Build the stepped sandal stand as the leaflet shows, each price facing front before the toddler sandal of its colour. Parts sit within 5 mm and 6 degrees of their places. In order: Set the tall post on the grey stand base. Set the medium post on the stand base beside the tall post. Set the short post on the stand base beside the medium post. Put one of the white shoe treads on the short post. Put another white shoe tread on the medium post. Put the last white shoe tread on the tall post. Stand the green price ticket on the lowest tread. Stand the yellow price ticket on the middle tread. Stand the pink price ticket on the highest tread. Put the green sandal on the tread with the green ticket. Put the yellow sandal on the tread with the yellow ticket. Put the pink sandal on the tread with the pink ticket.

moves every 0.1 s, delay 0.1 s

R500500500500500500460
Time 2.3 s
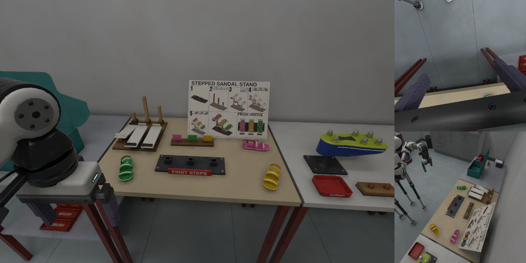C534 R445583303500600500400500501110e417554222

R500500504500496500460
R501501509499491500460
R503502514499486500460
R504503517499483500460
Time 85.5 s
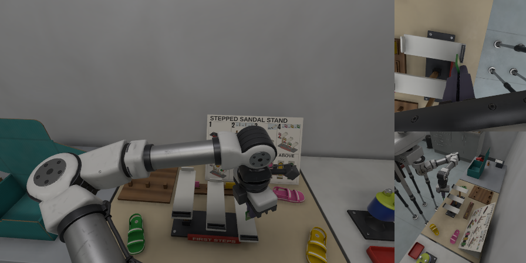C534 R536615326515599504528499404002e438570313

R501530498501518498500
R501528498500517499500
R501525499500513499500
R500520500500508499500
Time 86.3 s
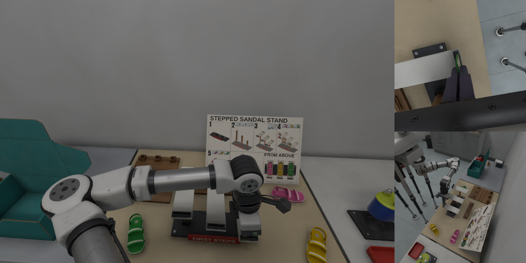C534 R536635325518598498492499400002e436584312

R501500501
R502502502500499500500
R502504502
R501505501501499500500
R500506500
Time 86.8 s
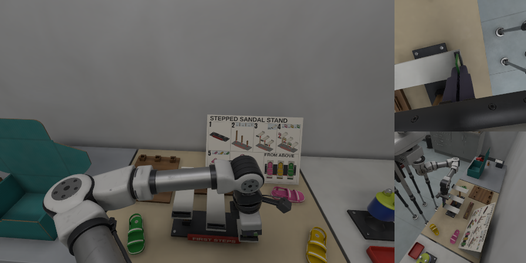C534 R537636326518598498493499400002e437584313

R499505500
R497503501500500501500
R497502501500500503500
R499502500500500506500
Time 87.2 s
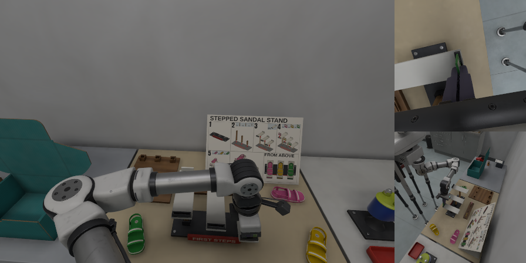C534 R536637326518598499494500400002e437584313

R502503500500500508500
R503503500501500509500
R502503500501500509500
R501501501500500507500
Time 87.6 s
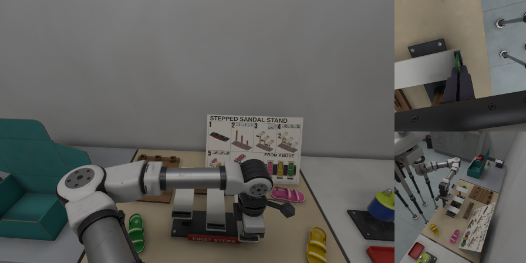C534 R537639326507600500494500400002e442580318

R502498503500500503500
R501497504500501501500
R500498502
hold
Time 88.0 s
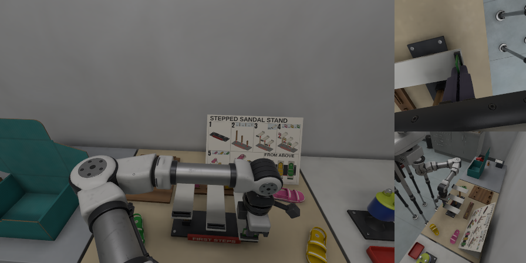C534 R537638327500600499493499400002e447578321

R500502498
R500503497
R500503497
hold
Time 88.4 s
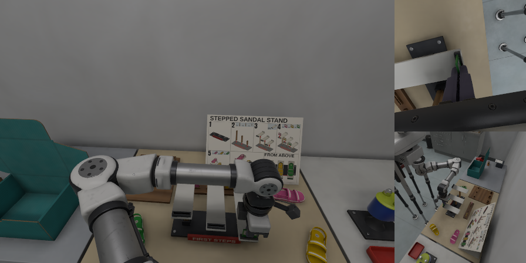C534 R537639326500600500493500400002e447578321

hold
R500500500500500500528
hold
hold
hold
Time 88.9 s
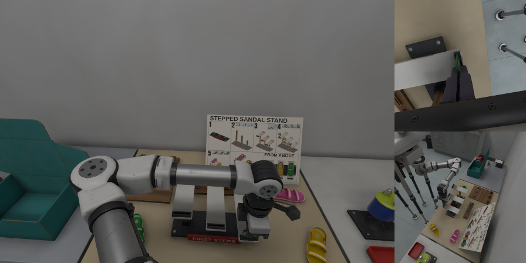C534 R537639326500600500493500400004e447578321

hold
hold
hold
R500492500
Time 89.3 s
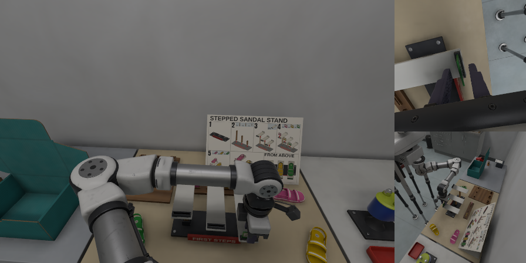C534 R537639326500600500493500400030e447578321

R500481501
R501476510500500501500
R502477523500500503500
R503484535500499505500e515489509
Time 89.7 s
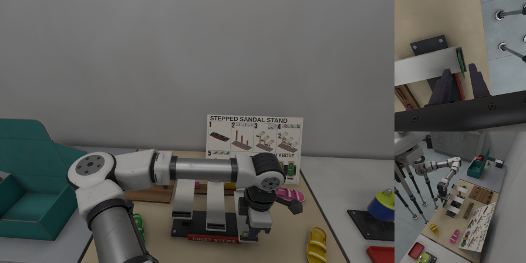C534 R537632328500600500493500400030e447574321

R505492544501499505500e520496512
R505499548501499505500e523497513
R505503549500500505500
R505506549501500505500
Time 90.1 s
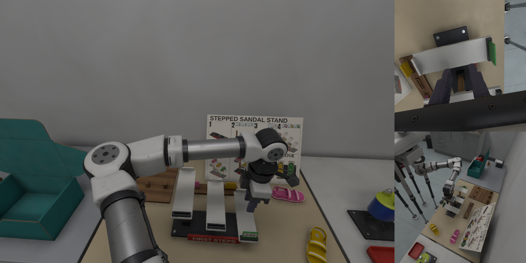C534 R539628345493600500494500400030e455571326

R505508549501499506500
R505511548501499506500
R505515546501500505500
R504522541501500505500
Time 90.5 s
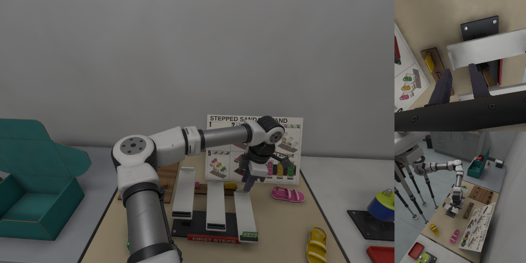C534 R541631366484599500495499400030e467571331

R503530535501499505500
R502532523501499504500
R501529512501500503500
R500519505501500502500
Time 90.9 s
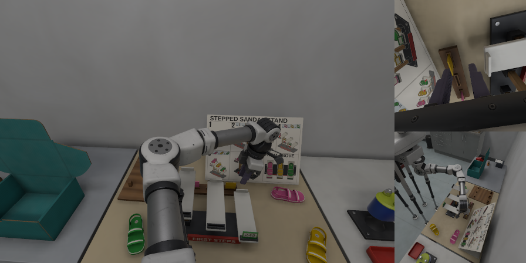C534 R542642381477597500496499400030e478576335

R499508501501500501500
hold
hold
R493505506
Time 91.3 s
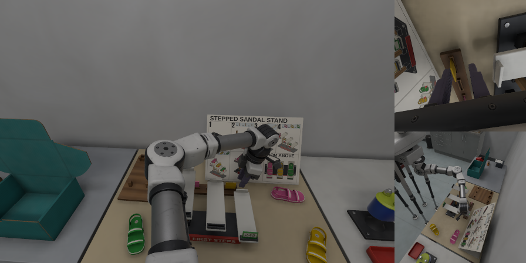C534 R542647382475597501496500400030e479578336

R486511511500501500500
R482518513
R483521512
R488519507
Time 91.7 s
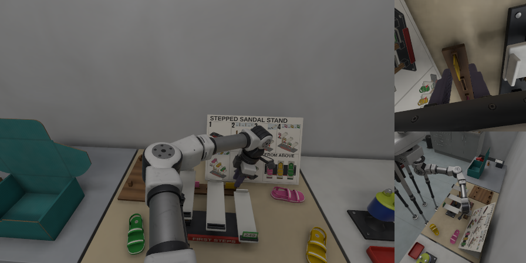C534 R537652386475597501495500400030e477580335

R494516502
R497509500
hold
hold
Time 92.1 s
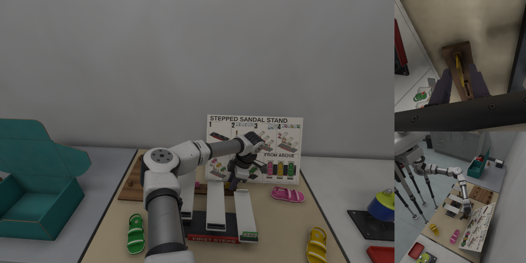C534 R533658388475597501495500400030e476583335

hold
R500500500500500500470
hold
hold
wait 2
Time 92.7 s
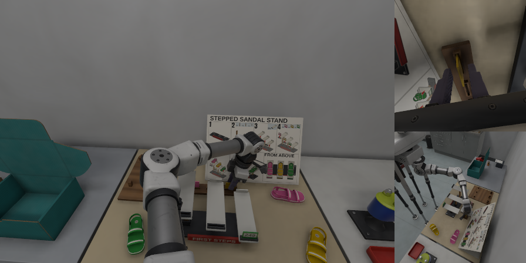C534 R533658388475597501495500400020e476583335

hold
hold
hold
R500495500500499500500
R500485500500497500500
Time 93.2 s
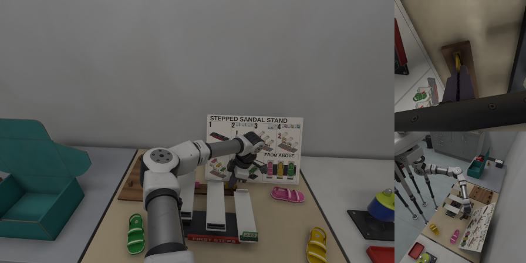C534 R533658388475597501495500400002e476583335

R500480499500493499500
R500480498500487499500
R500482498500482499500
R500482498500481499500
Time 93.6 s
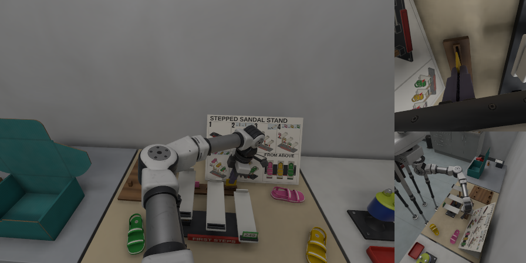C534 R533651387476597498506500400002e475580335

R499482497500481499500
R499482496500481500500e496497498
R499483495500481500500
R499483494500481499500
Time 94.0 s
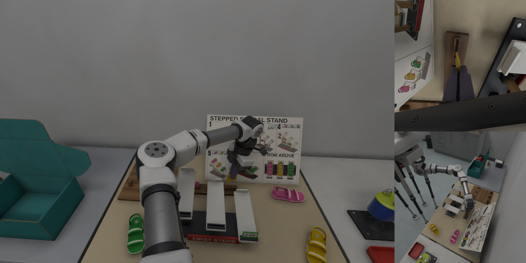C534 R533643386479597492535500406002e475578334

R499482494500481499500
R498483493500481499500
R497484492501481500500
R498484491501481499500
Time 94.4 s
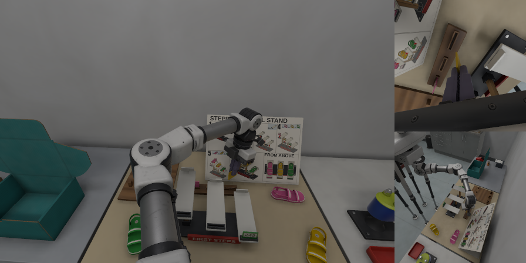C534 R533636383484598487560500420002e472575334

R497485490500481499500
R496486489500481499500
R497487488501481500500
R496488487501481500500
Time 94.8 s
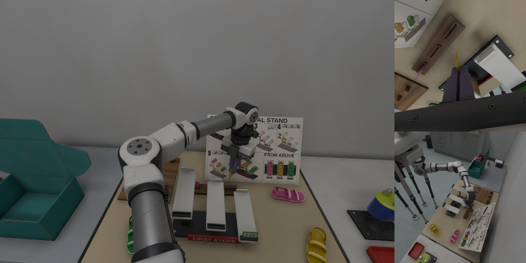C534 R531629379489598485580500441002e467572331

R496489486500481500500
R495490485500481499500
R495492485501481500500
R495493484501481500500
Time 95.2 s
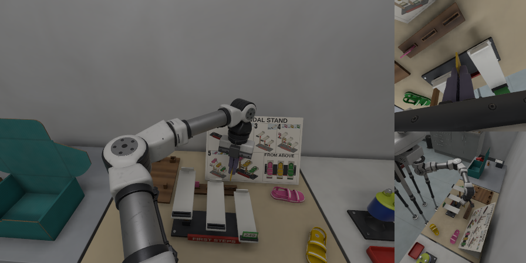C534 R530624373494598483594500466002e460569328

R495494484501481500500
R494495484501480500500
R494496483500481500500
R494497483501481500500
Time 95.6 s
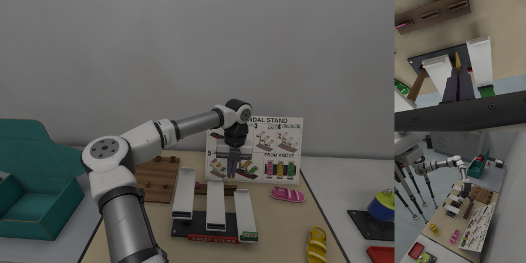C534 R527622366499599485600500495002e453567324

R494498483501481500500e483498488
R495498483501481500500e484499488
R494498484500481500500
R494497484500481501500
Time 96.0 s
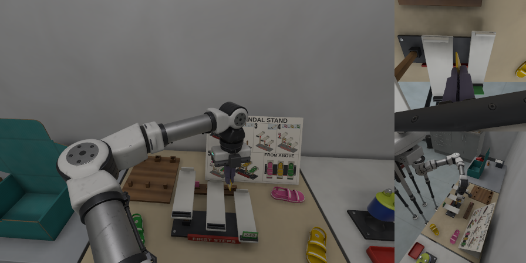C534 R525620358503599487597500523002e446565319

R494497484501481501500
R494498483501481501500
R493498483500481500500
R494498484500481500500
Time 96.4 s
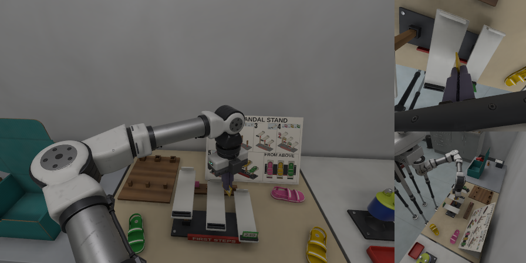C534 R522619351506599490587500550002e440562313

R494498484501481501500
R494498483501481501500
R494498483500481501500
R493498484500481501500
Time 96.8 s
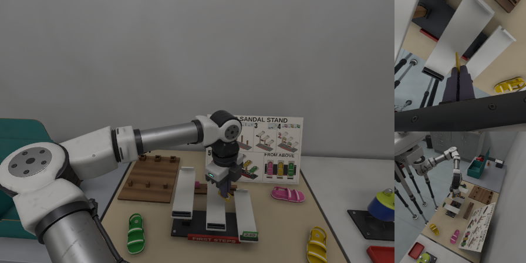C534 R520618344508599493569500573002e435558306

R493499484500481501500e491492485
R493500483500481501500e491493485
R494500483500481501500e492491485
R494500483500481502500e494489486
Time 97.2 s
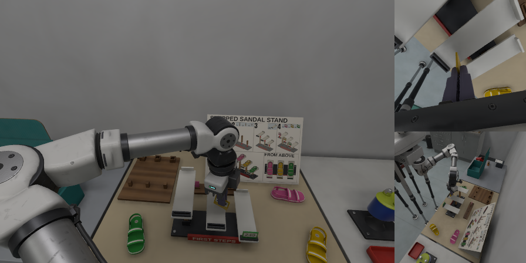C534 R517618337509600496545500589002e431554299

R494501484500481502500
R494503485500481501500
R494506487500485501500
R496509491500490501500
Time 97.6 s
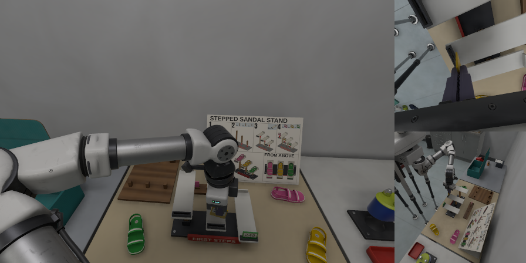C534 R514619330507600499517500598002e428549293

R498509495500494500500
hold
hold
R500500500
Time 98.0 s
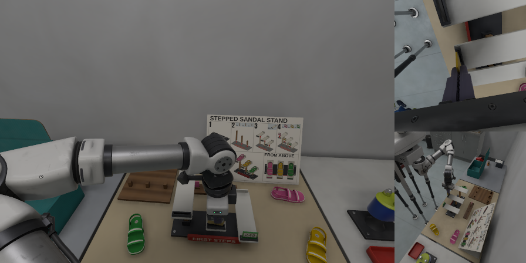C534 R513622327507600499507500600002e427548291

hold
R500502500
R501503500
R502505500
R502505500
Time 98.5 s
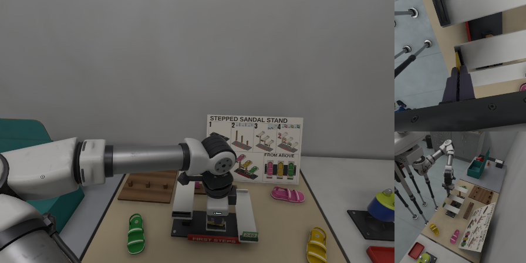C534 R513623327507600499507500600002e427549291

R501505500
R501505500
R503503501500500499500
R503502501500500497500
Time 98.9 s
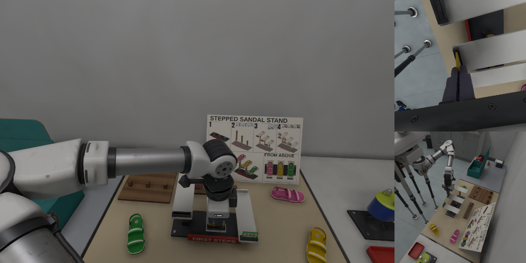C534 R514625327507600499507500600002e428549292

R501502501500500494500
R498503500500500492500
R498503500499500491500
R498502500499500491500
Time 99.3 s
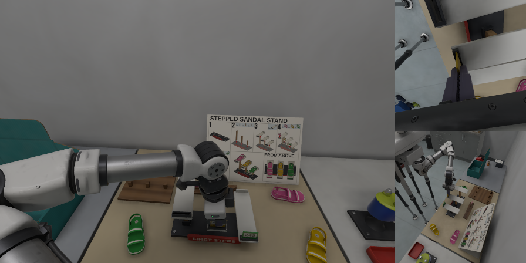C534 R514626328516599499508500600002e425554290

R498501502500500493500
R499499503500500497500
R499497504
R500497504
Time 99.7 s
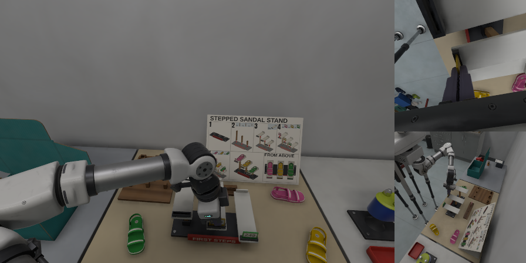C534 R513626329524597498507500600002e420559285

R500499502
R500501500500500499500
R500502498
R500503496
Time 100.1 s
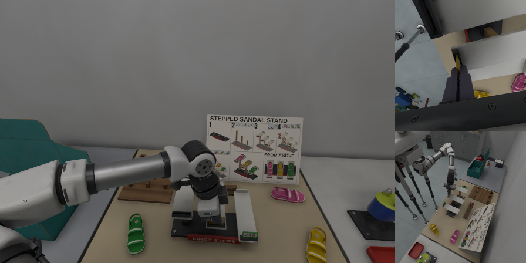C534 R513626329525597498507500600002e420559286

R500503495
hold
hold
R500500500500500500528
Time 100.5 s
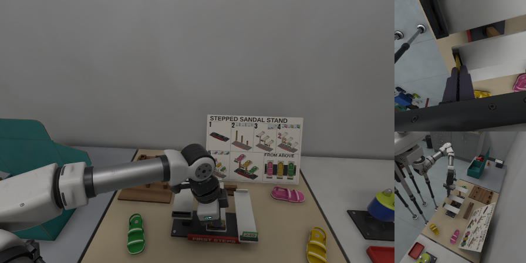C534 R513627328525597498507500600002e420560285

hold
hold
hold
hold
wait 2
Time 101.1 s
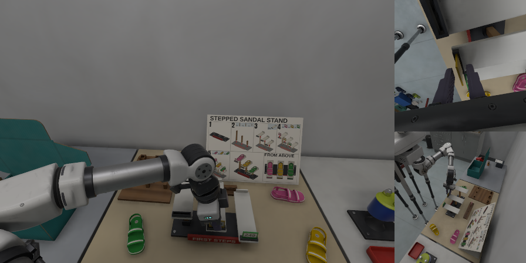C534 R513627328525597498508500600029e420560285

R499491501
R499479502e500493496
R496473511500499502500e503491501
R492473524500499503500
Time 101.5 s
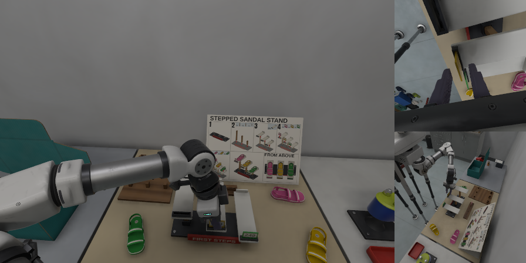C534 R513622328525597498507500600030e420558284

R488478537500500503500
R485485545500500503500
R484491549500499504500
R484494551501499504500
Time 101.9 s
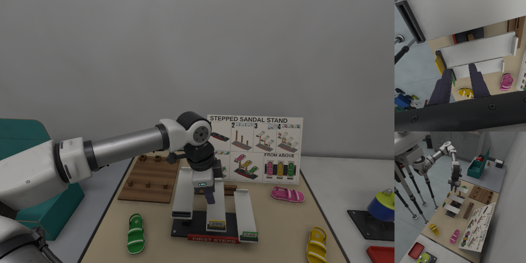C534 R508613342521598498507500600030e424554289

R483495551501500504500
R483496551501500504500e517501525
R484499551501499505500e518504526
R484504551501499505500
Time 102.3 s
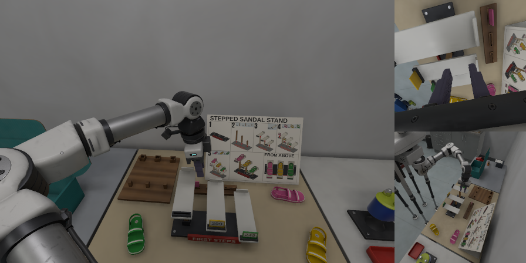C534 R501610364515599499506500600030e430554299

R484513548501499504500
R485525543501499504500
R488537535501500504500
R492545526501500504500
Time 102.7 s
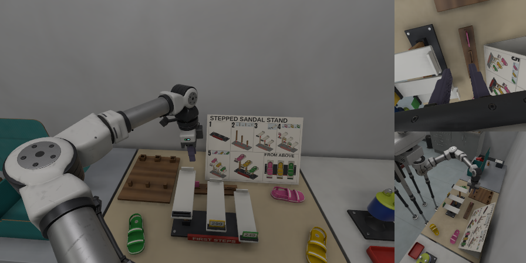C534 R494615384509600499504500600030e438557310

R494549517501499504500
R496551510501499504500
R498545505501500504500
R499535503501500503500
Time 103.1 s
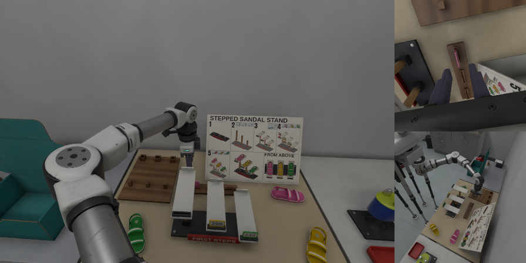C534 R491635393503600499504500600030e442567316

R499521501
hold
R500501500
hold
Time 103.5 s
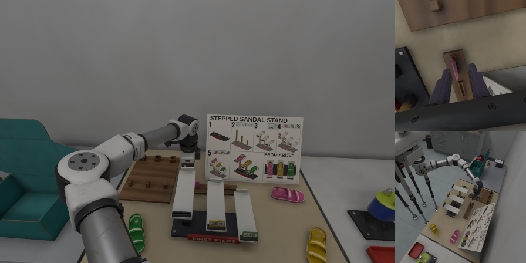C534 R490646393500600500504500600030e443571317

hold
R504505497
R508512492
R511520490
